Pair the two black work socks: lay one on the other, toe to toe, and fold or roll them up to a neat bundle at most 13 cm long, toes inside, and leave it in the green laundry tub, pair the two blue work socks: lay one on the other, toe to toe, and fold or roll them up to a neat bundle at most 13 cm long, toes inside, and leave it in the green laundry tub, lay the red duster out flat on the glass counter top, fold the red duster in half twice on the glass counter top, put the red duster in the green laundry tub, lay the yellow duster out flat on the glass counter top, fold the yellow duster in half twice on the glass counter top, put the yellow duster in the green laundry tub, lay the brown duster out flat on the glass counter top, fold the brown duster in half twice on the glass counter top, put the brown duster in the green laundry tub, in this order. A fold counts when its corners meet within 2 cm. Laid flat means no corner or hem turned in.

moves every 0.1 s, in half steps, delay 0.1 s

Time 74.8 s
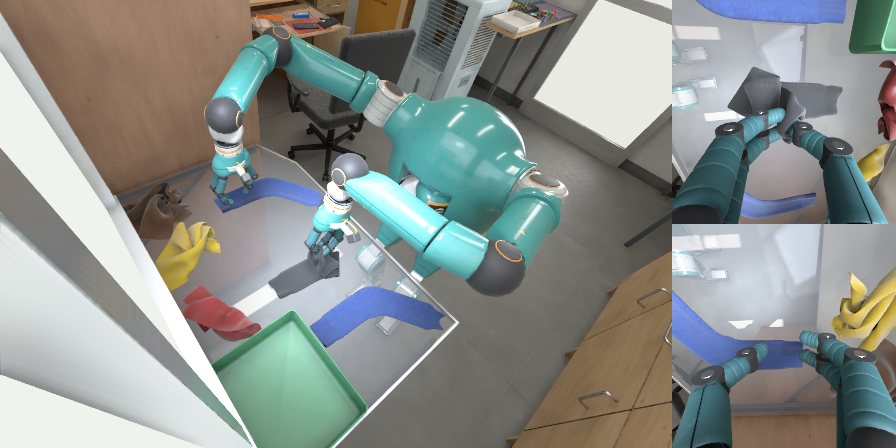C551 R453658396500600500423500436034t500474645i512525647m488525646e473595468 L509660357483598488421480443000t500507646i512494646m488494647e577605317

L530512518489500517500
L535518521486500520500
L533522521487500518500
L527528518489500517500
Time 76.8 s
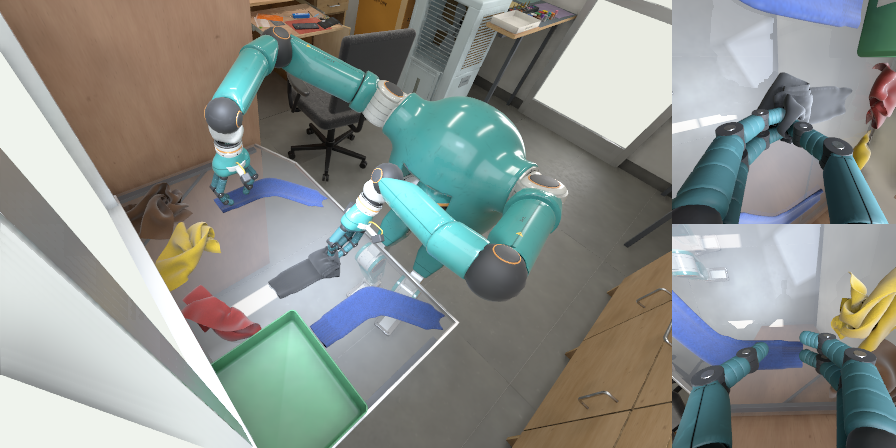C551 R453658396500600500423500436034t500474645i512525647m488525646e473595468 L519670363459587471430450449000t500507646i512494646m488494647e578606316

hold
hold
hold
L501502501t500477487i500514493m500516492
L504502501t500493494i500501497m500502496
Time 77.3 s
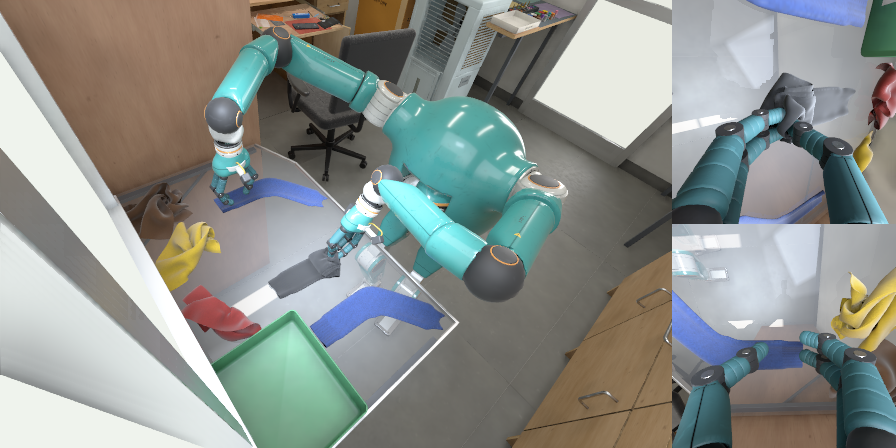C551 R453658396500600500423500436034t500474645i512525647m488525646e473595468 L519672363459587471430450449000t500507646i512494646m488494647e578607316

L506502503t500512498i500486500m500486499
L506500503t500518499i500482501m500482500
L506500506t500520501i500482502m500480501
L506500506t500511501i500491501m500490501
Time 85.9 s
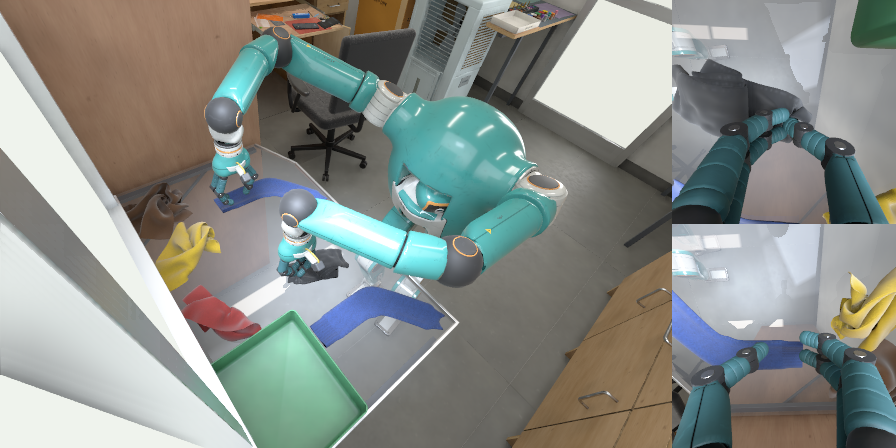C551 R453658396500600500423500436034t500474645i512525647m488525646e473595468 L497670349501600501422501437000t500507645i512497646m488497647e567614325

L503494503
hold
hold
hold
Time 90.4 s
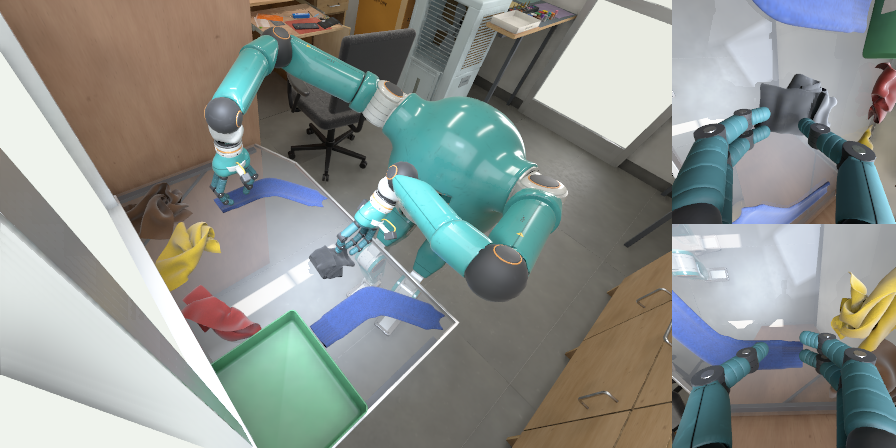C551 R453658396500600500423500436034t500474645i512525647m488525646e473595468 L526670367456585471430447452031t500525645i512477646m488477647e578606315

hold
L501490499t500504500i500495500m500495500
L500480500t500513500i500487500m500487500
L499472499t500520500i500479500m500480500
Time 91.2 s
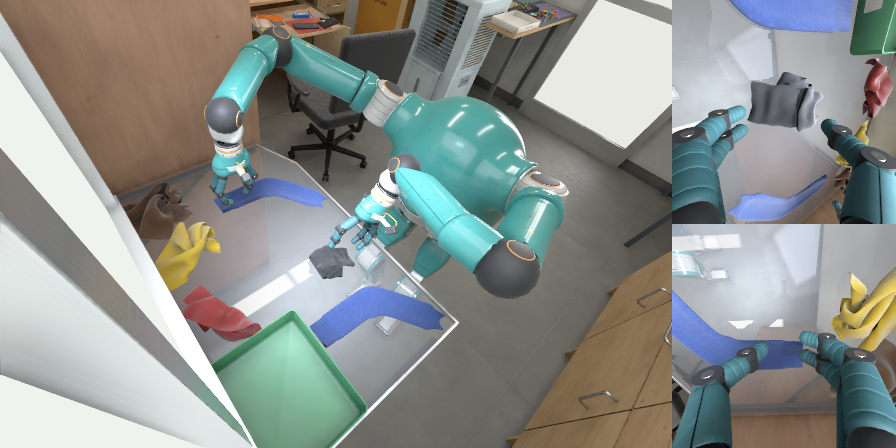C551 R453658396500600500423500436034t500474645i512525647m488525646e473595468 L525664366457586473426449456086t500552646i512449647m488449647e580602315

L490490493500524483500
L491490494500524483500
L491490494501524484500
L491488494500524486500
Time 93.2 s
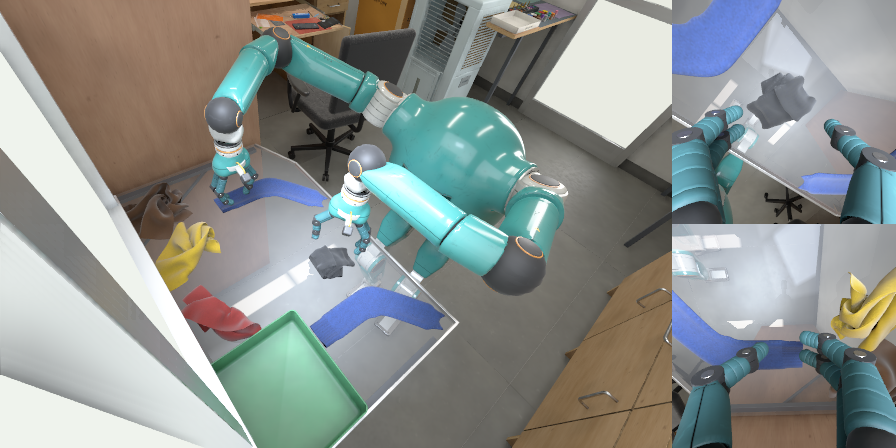C551 R453658396500600500423500436034t500474645i512525647m488525646e473595468 L519655361488599493402490518090t500554646i512447647m488447647e581599315

L484504490500516497500t500487500i500512500m500512500
L483506489501520496500t500493500i500512500m500512500
L483506489501520496500i500512500m500512500
L483508489501520496500t500498500i500512500m500512500
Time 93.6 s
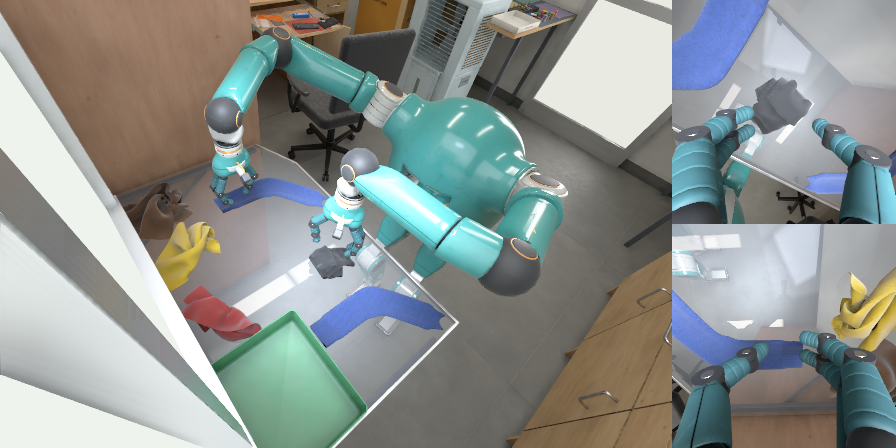C551 R453658396500600500423500436034t500474645i512525647m488525646e473595468 L515657359491599495405493531061t500541646i512463647m488463647e580601315

L483506489501520496500t500491500i500512500m500512500
L483506489501520496500t500488500i500512500m500512500
L482506490501520496500t500488500i500512500m500512500
L482506490501520496500t500488500i500505500m500506500
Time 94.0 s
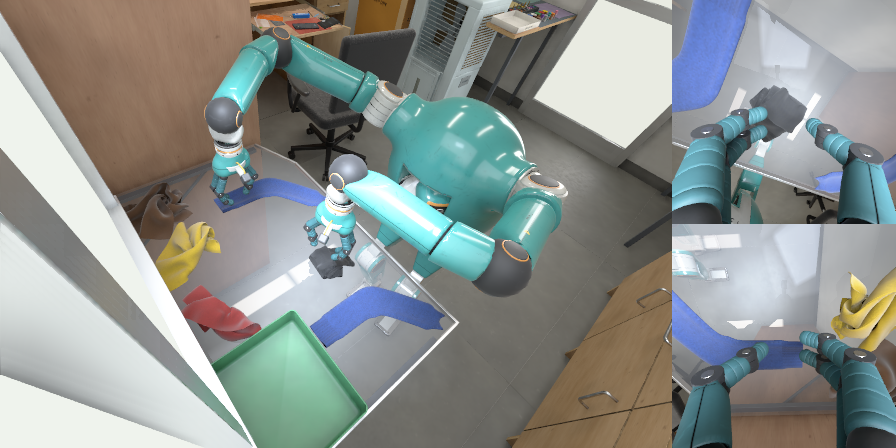C551 R453658396500600500423500436034t500474645i512525647m488525646e473595468 L512658357493600497410495543039t500531646i512476647m488475647e578603316

L483506489501520496500t500492500m500502500
L483506489501520496500t500494498i500506498m500506498
L482506487500520497500t500497500i500503500m500503500
L482506487500520497500t500494498i500504499m500504499
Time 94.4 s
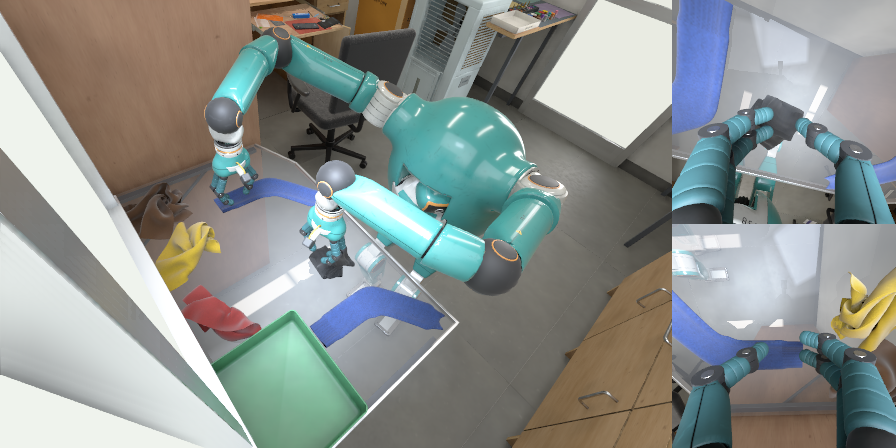C551 R453658396500600500423500436034t500474645i512525647m488525646e473595468 L509659355496600499418498556022t500521645i512482646m488482646e576605318

L483506489501520496500t500488497i500507498m500508498
L484506490501520496500t500499500i500501500m500501500
L484508490500520497500t500504502i500497501m500497501
L487512493500518497500
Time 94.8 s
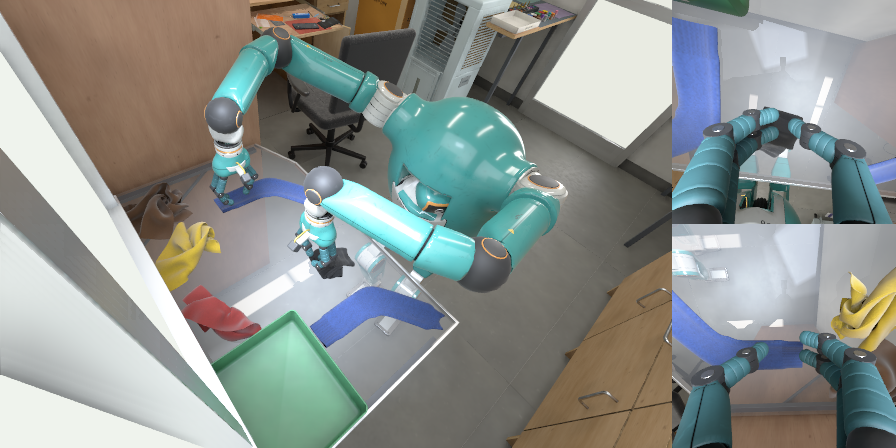C551 R453658396500600500423500436034t500474645i512525647m488525646e473595468 L505661352500600500428500570015t500516644i512485646m488485646e573607320

L489516494500514500500
L490518496500512500500
L492518497500512500500
L492518497500512500500
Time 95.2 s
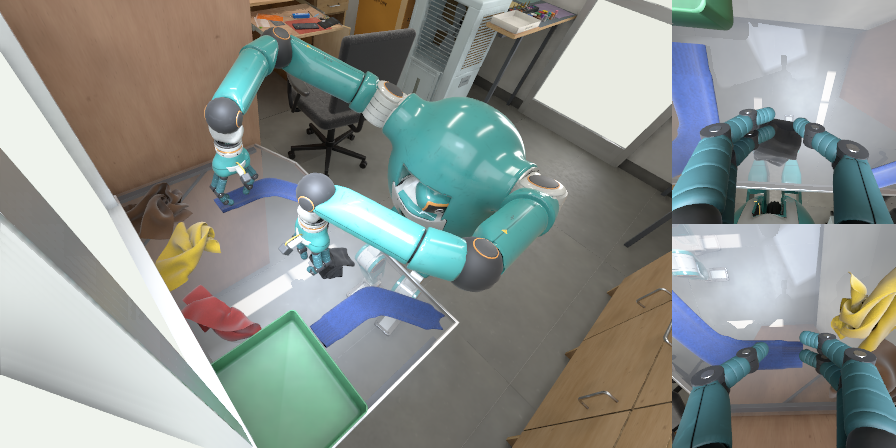C551 R453658396500600500423500436034t500474645i512525647m488525646e473595468 L503664351500600500435500576020t500519646i512482646m488483646e571609321

L492518497500512500500
L493518496500512500500
L493518496500510500500
L492520497500510500500
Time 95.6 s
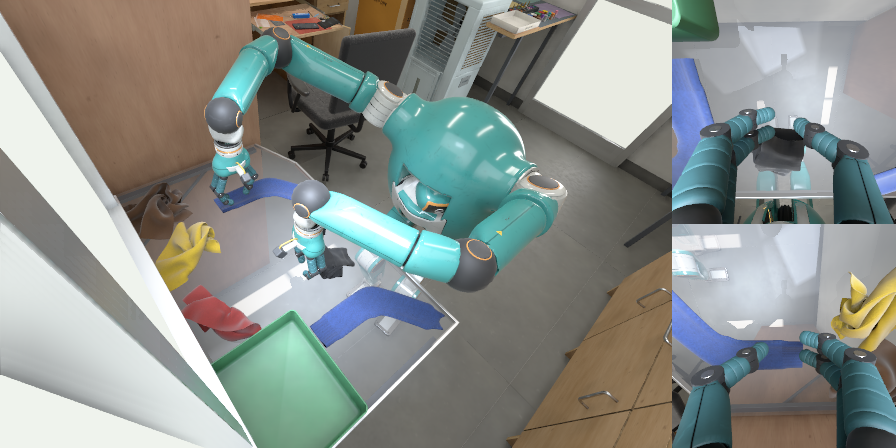C551 R453658396500600500423500436034t500474645i512525647m488525646e473595468 L501668350501600500442500581020t500519646i512482646m488482646e570612322

L492518497499512501500
L496510499
L499504499501502501500
hold
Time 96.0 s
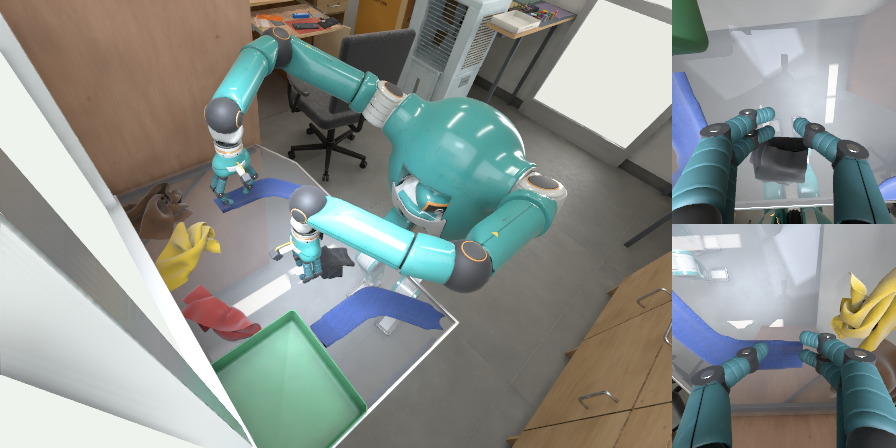C551 R453658396500600500423500436034t500474645i512525647m488525646e473595468 L500671350500600500447500585020t500519646i512482646m488482646e569613322

L500500500500500500500
L501500501
L507504504
L513508507
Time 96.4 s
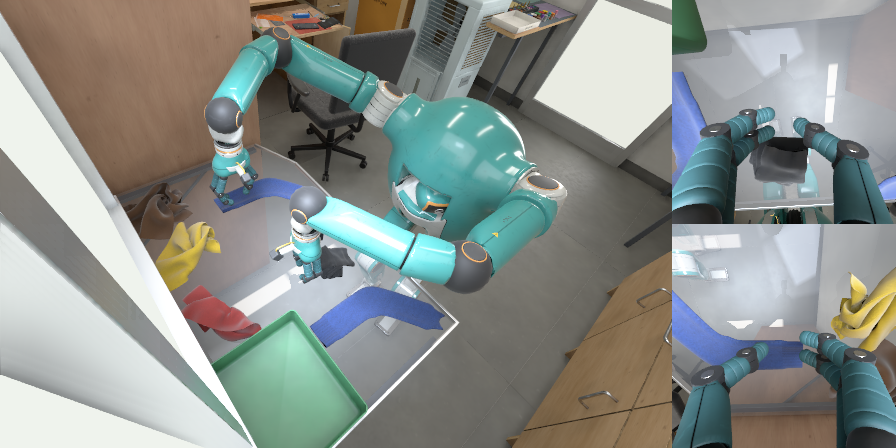C551 R453658396500600500423500436034t500474645i512525647m488525646e473595468 L500671350500600500447500585020t500519646i512482646m488482646e570614322

L517508511
L520506511
L520504511
L518500513
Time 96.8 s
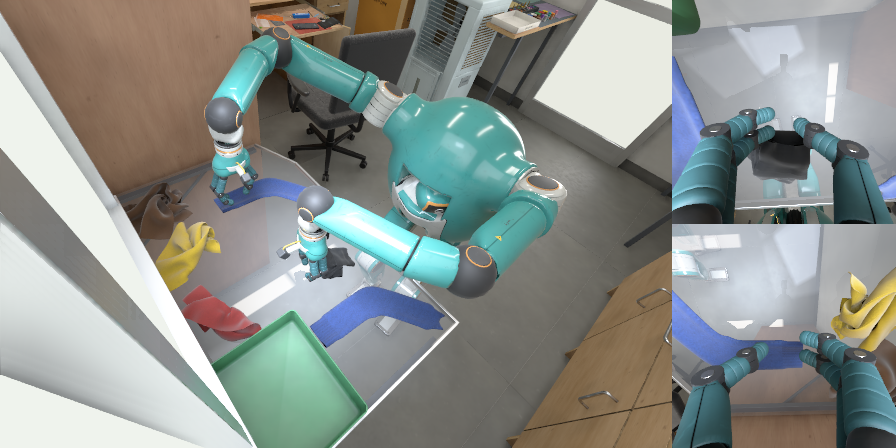C551 R453658396500600500423500436034t500474645i512525647m488525646e473595468 L504672352500600500447500585020t500519646i512482646m488482646e571614320

L520498514
L520496514
L518494513
L518490513
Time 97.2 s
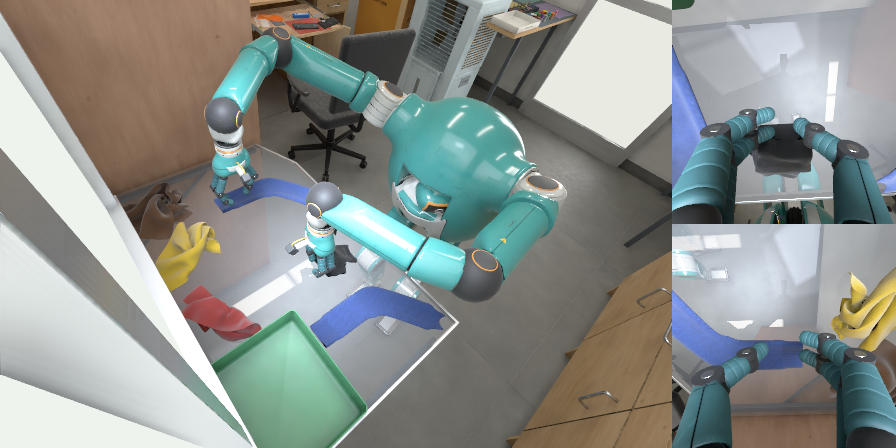C551 R453658396500600500423500436034t500474645i512525647m488525646e473595468 L508672355500600500447500585020t500519646i512482646m488482646e573614318

L521488513
L523490514
L514494508
L506498503
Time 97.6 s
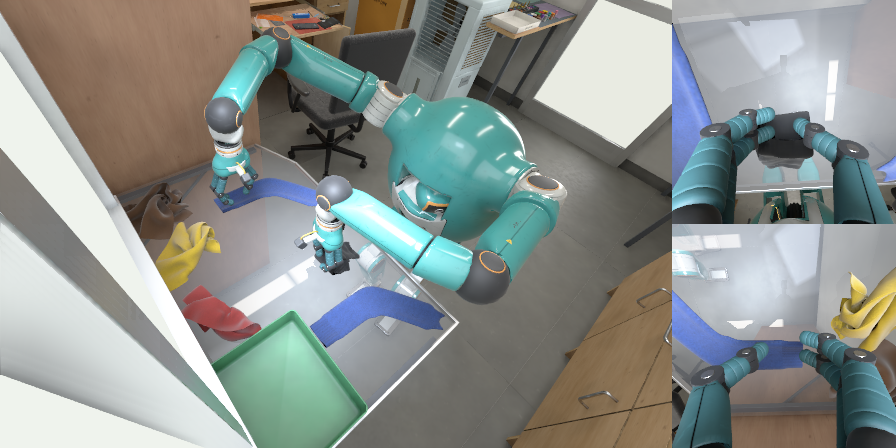C551 R453658396500600500423500436034t500474645i512525647m488525646e473595468 L512670358500600500447500585020t500519646i512482646m488482646e575612317

hold
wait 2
L511496506
L521492513
L528492517
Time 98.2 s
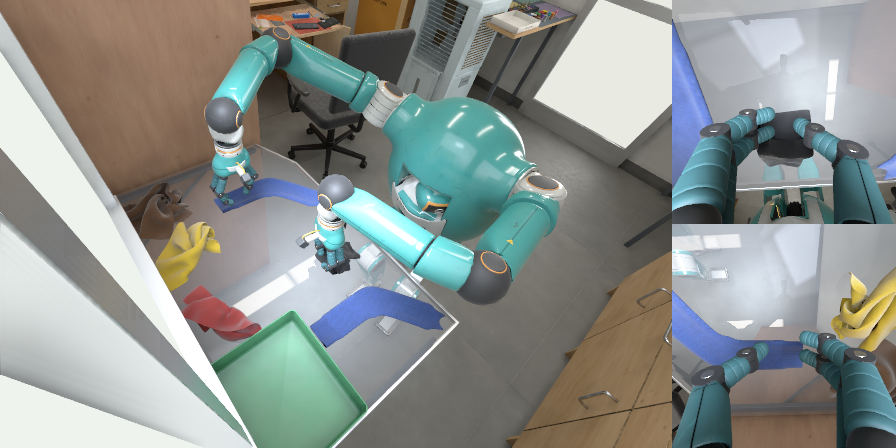C551 R453658396500600500423500436034t500474645i512525647m488525646e473595468 L514669359500600500447500585020t500519646i512482646m488482646e576612316

L528498517
L527502515
L527504515e508492494
L528506517
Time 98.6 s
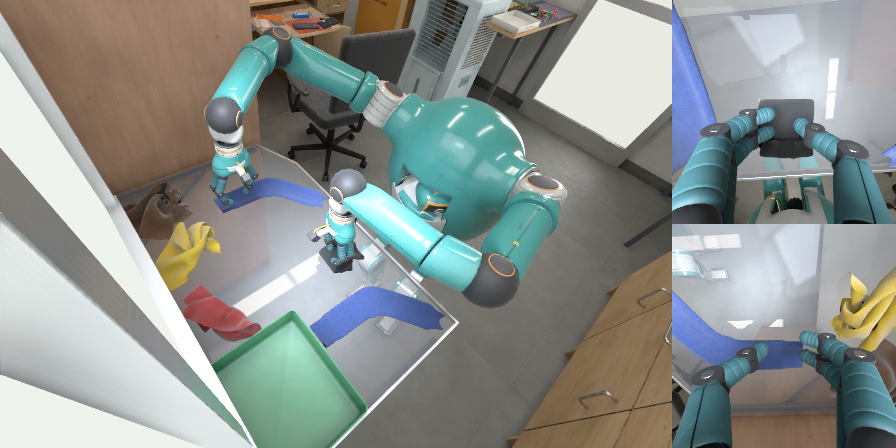C551 R453658396500600500423500436034t500474645i512525647m488525646e473595468 L520669362500600500447500585020t500519646i512482646m488482646e578611314

L528508517
L527510515
L524510515
L516506510
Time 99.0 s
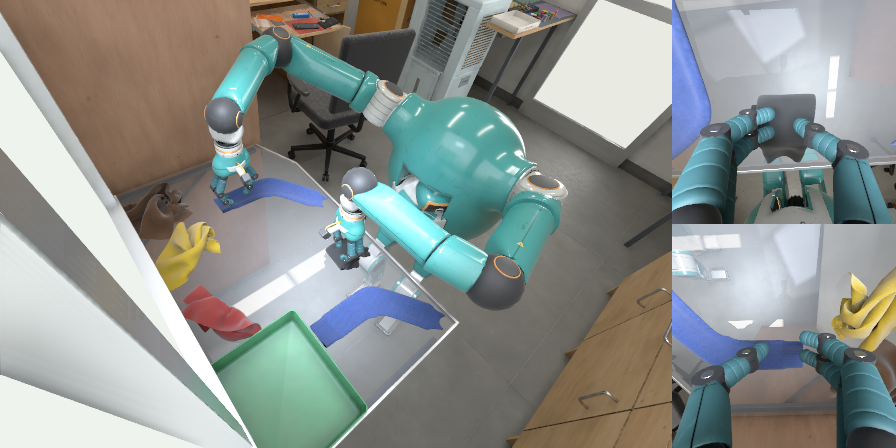C551 R453658396500600500423500436034t500474645i512525647m488525646e473595468 L526671366500600500447500585020t500519646i512482646m488482646e579611313

hold
L500500500
hold
Lt500504500i500496500m500495500
L501492501t500513500i500487500m500487500
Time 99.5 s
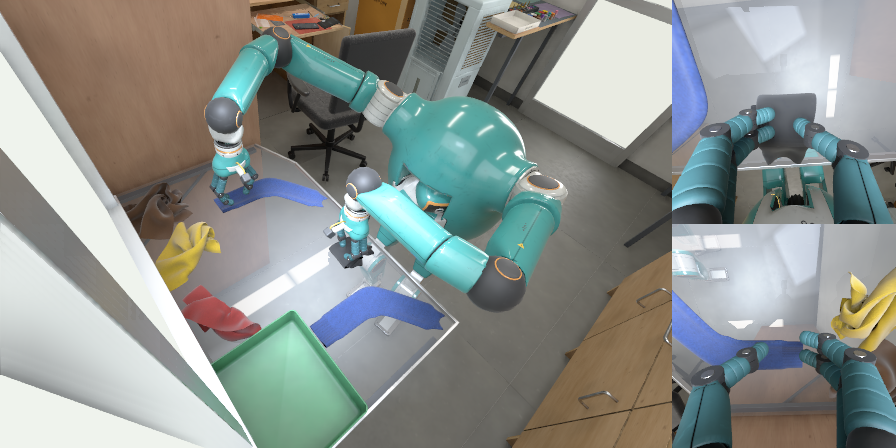C551 R453658396500600500423500436034t500474645i512525647m488525646e473595468 L527671367500600500447500585020t500519646i512482646m488482646e579611313

L501484501t500520500i500480500m500477500
L500478503t500525500i500475501m500472500
L500480503t500526500i500473500m500473500
L501484501t500520500i500479500m500480500
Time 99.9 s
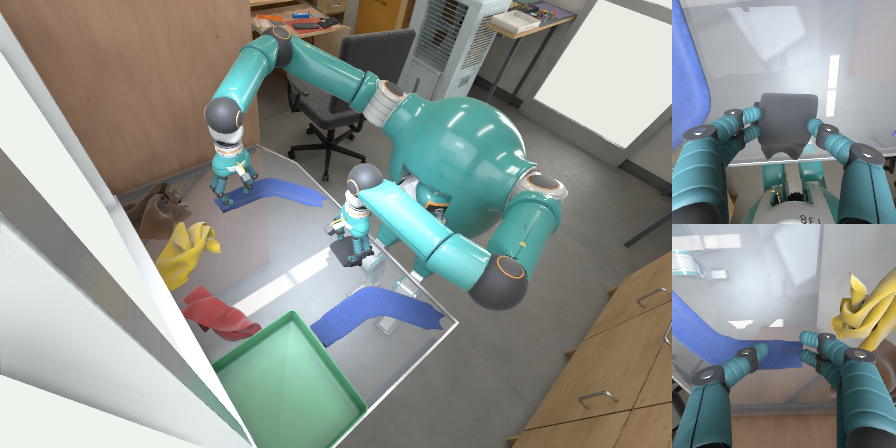C551 R453658396500600500423500436034t500474645i512525647m488525646e473595468 L527668367500600500447500585068t500543646i512459647m488457647e580609314

L501488501500498500500
L501488501
L500488500
L500490500
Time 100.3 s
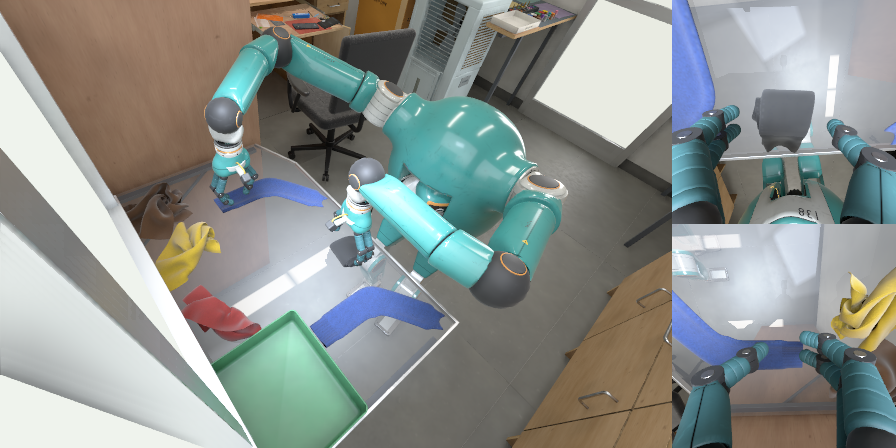C551 R453658396500600500423500436034t500474645i512525647m488525646e473595468 L528665368500600500447500584099t500558646i512443647m488442647e580607314

L501490501500498500500
L501490501
L501490501500498500500
L501490501
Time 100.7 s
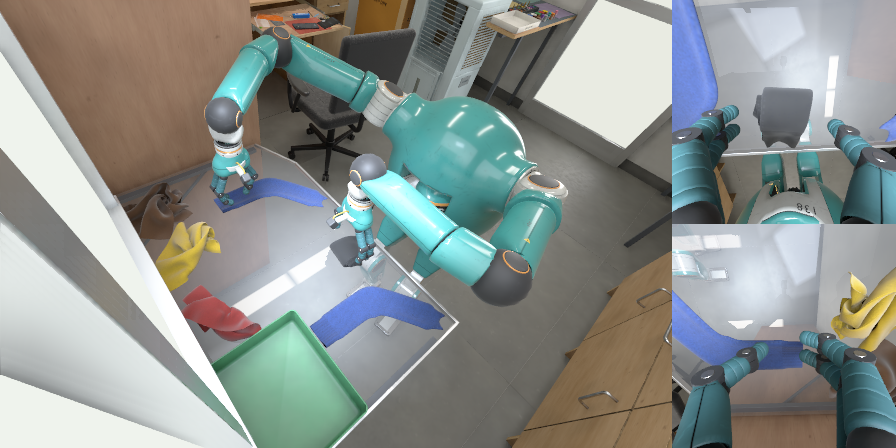C551 R453658396500600500423500436034t500474645i512525647m488525646e473595468 L528663368500600500446500584099t500558646i512443647m488442647e580606314

L501490501
L501490501500498500500
L501490501
L500490500
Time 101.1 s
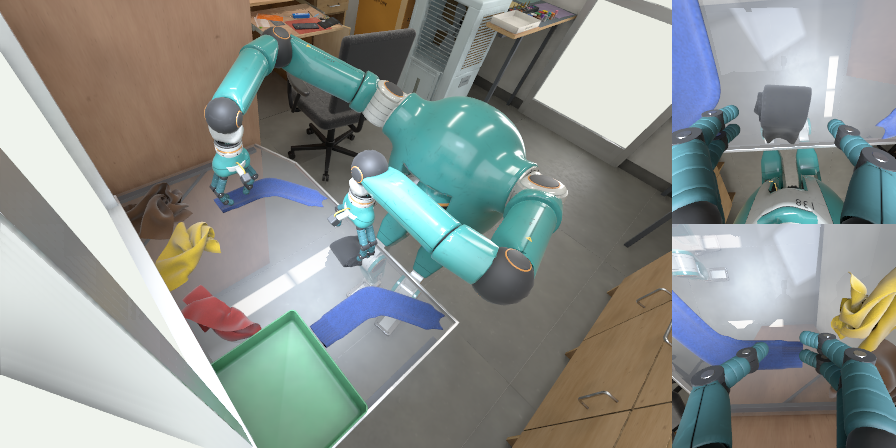C551 R453658396500600500423500436034t500474645i512525647m488525646e473595468 L528661368500600500445500583099t500558646i512443647m488442647e580605314

L500490500
L501490501500498500500
L501490501
L501490501
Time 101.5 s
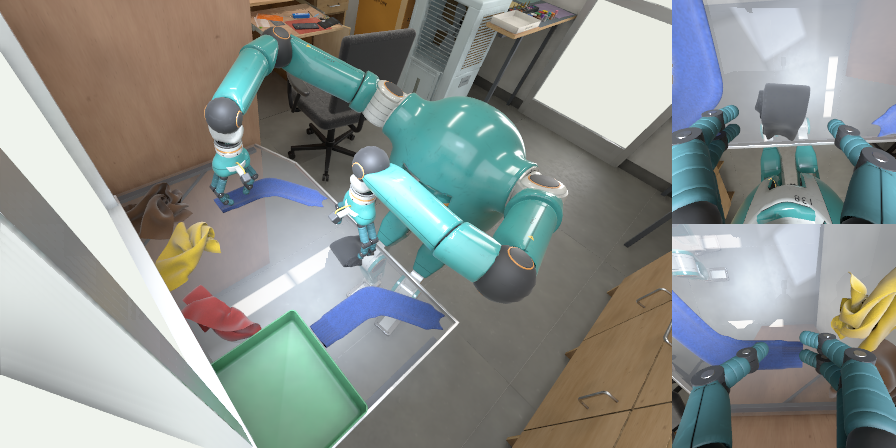C551 R453658396500600500423500436034t500474645i512525647m488525646e473595468 L528658369500600500444500583099t500558646i512443647m488442647e580604314

L501488501500498500500
L501488501
L501490501
hold
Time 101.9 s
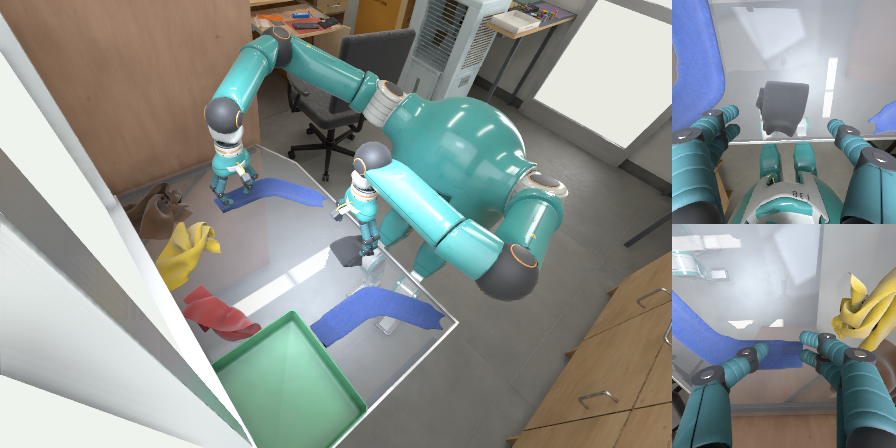C551 R453658396500600500423500436034t500474645i512525647m488525646e473595468 L529656369500600500443500582099t500558646i512443647m488442647e580603314

hold
hold
L501518501t500502500i500498500
L504536501
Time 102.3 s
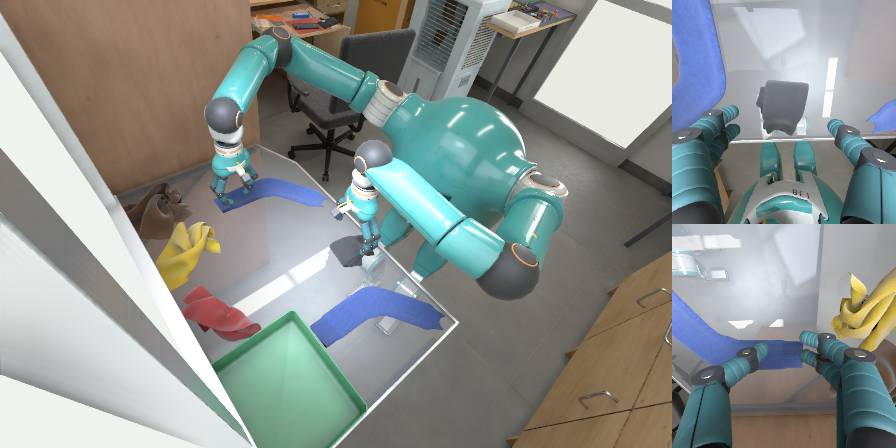C551 R453658396500600500423500436034t500474645i512525647m488525646e473595468 L529656369499600500443499582099t500559646i512443647m488442647e580602314

L504544501499502499500
L504542501
L506542503500502500500
L506544503501502501500
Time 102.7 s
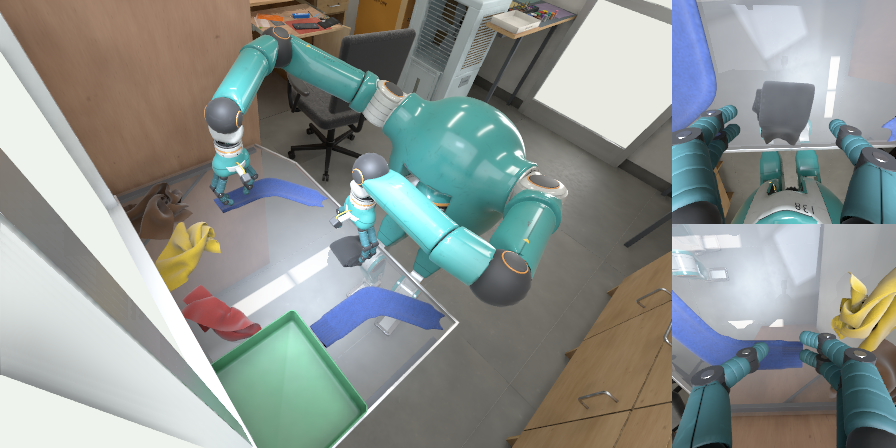C551 R453658396500600500423500436034t500474645i512525647m488525646e473595468 L530665369500600500444500583102t500560646i512441647m488442647e580607314

L504544501501504501500
L504540501
L504532501
L501522501e497502503
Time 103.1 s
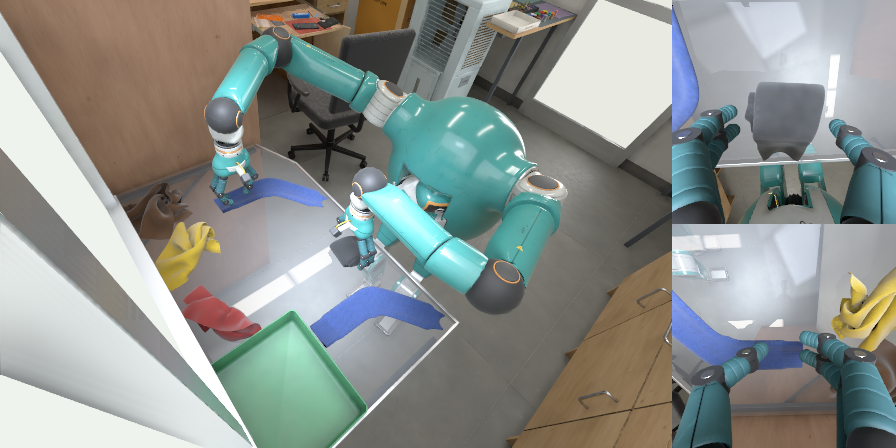C551 R453658396500600500423500436034t500474645i512525647m488525646e473595468 L531674370500600500446500584102t500560646i512441647m488442647e580612313

L500516500e497500503
L500514500
hold
L500502500
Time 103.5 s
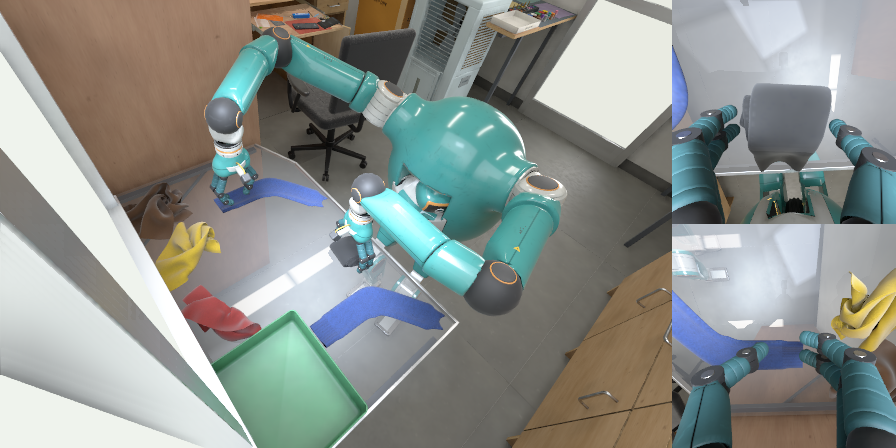C551 R453658396500600500423500436034t500474645i512525647m488525646e473595468 L531678370500600500446500584102t500560646i512441647m488442647e579614313

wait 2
Lt500491500i500507500m500507500
Lt500487500i500511500m500511500
Li500511500m500511500
Li500511500m500511500
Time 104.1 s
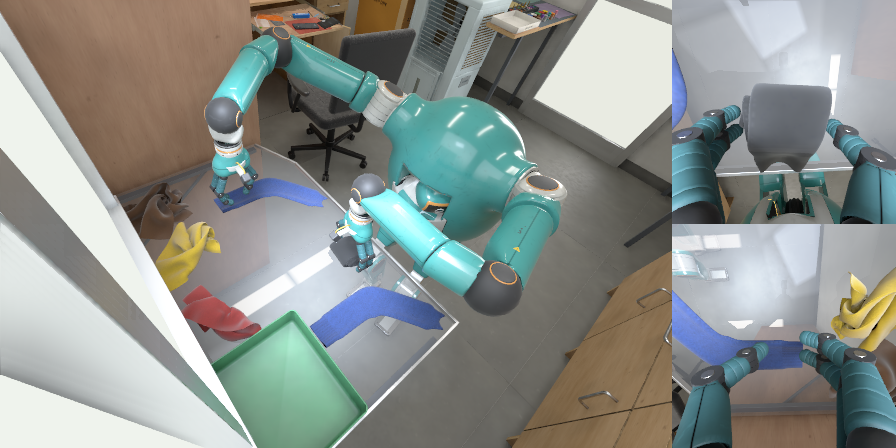C551 R453658396500600500423500436034t500474645i512525647m488525646e473595468 L531678370500600500446500584089t500553646i512447647m488448647e580614313

Lt500497500i500511500m500511500
Lt500496500i500511500m500511500
Lt500493500i500512500m500512500
Lt500492500i500505500m500505500
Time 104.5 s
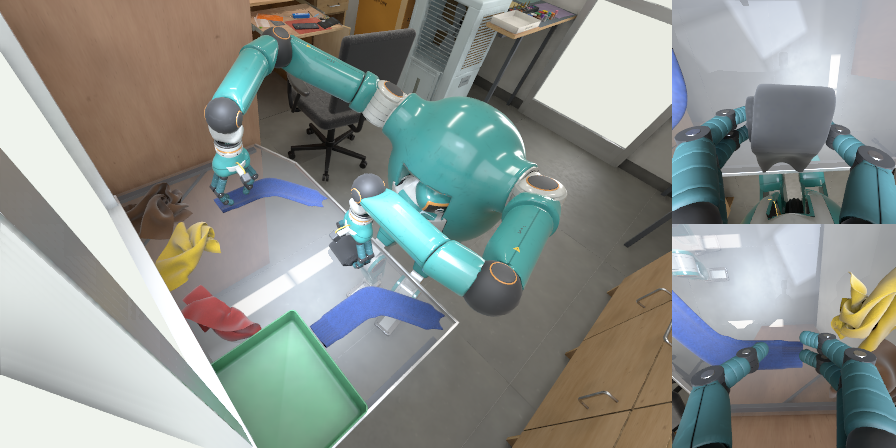C551 R453658396500600500423500436034t500474645i512525647m488525646e473595468 L531678370500600500446500584069t500546646i512460647m488461647e580614313

Lt500492500i500505500m500505500
Lt500500499i500502499m500502499
Lt500496499i500506499m500507499
Lt500491498i500510498m500510498
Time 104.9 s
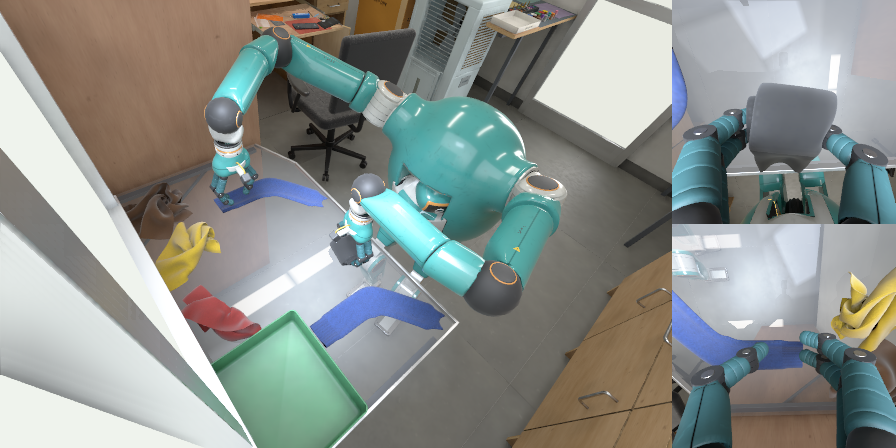C551 R453658396500600500423500436034t500474645i512525647m488525646e473595468 L531678370500600500446500584055t500539646i512467647m488468647e580614313

Lt500489498i500510498m500510498
Lt500490499i500509499m500509499
Li500506500m500506500
Lt500497500
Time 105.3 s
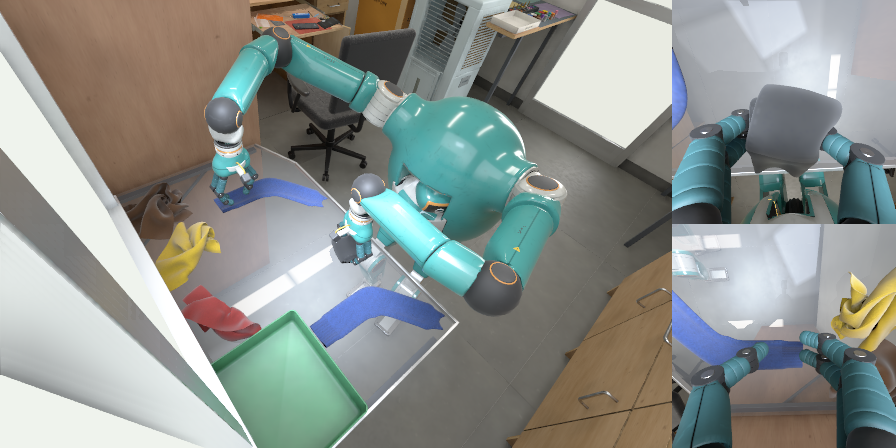C551 R453658396500600500423500436034t500474645i512525647m488525646e473595468 L531678370500600500446500584035t500529644i512477645m488478645e580614313

hold
Lt500500501i500502501
Lt500501501i500501501m500501501
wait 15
L500494500
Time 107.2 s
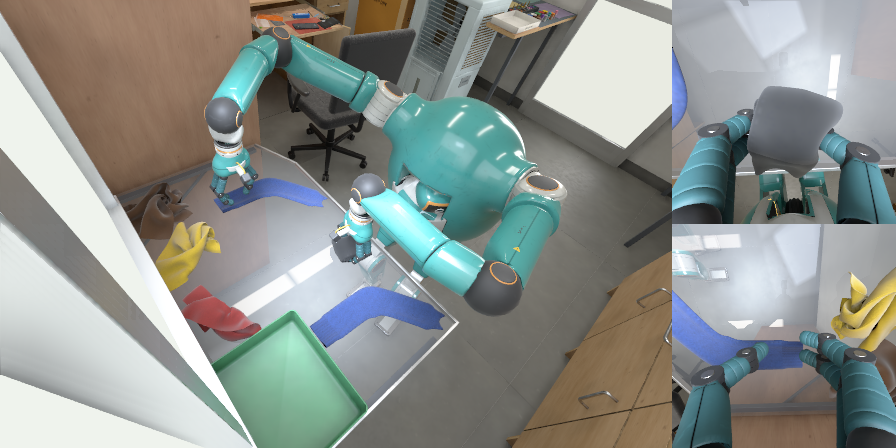C551 R453658396500600500423500436034t500474645i512525647m488525646e473595468 L531678370500600500446500584031t500528645i512480646m488481647e580614313

L500488500
L500482500
L500478500
L499474499
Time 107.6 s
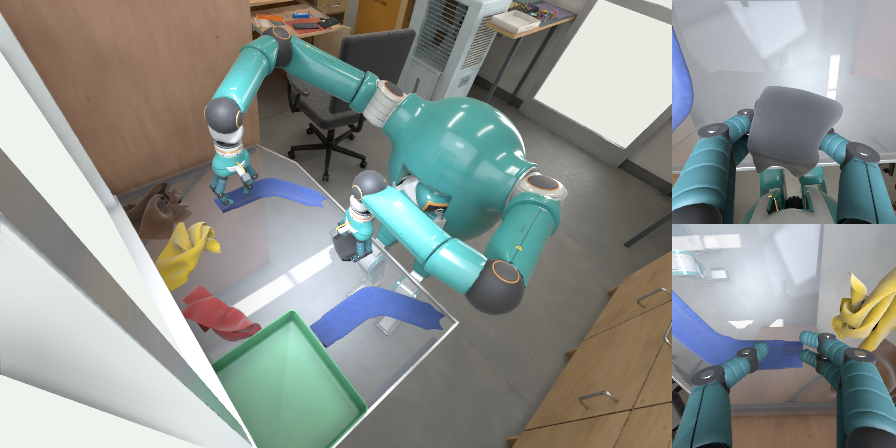C551 R453658396500600500423500436034t500474645i512525647m488525646e473595468 L531675370500600500446499584031t500528645i512480646m488481647e580613313

L497468494
L497464492
L497464492
L497476494
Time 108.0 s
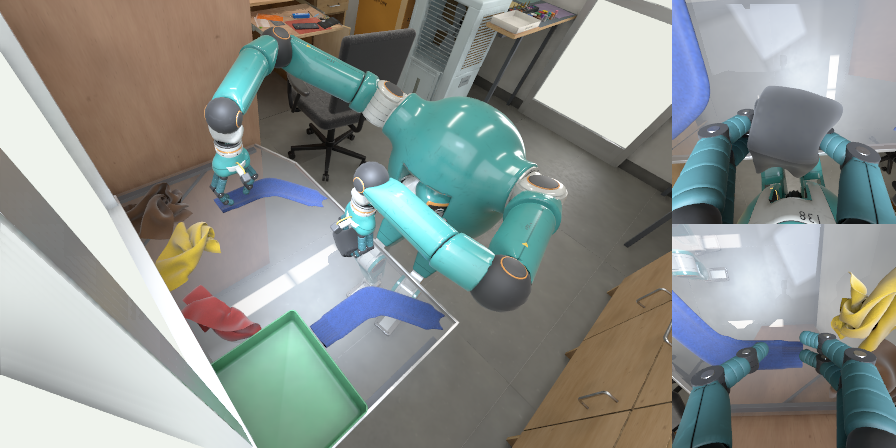C551 R453658396500600500423500436034t500474645i512525647m488525646e473595468 L530668369499600500446499584031t500528645i512480646m488481647e581609313

hold
hold
hold
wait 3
L494490477499500501500
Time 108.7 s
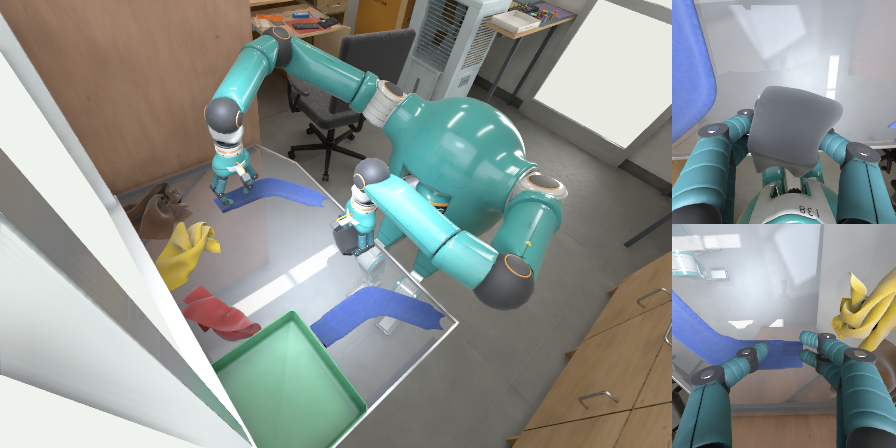C551 R453658396500600500423500436034t500474645i512525647m488525646e473595468 L530666368500600500446500584031t500528645i512480646m488481647e581608313

L489478452497498503500
L486472441496498504500
L487474442496498504500
L487474442496498504500
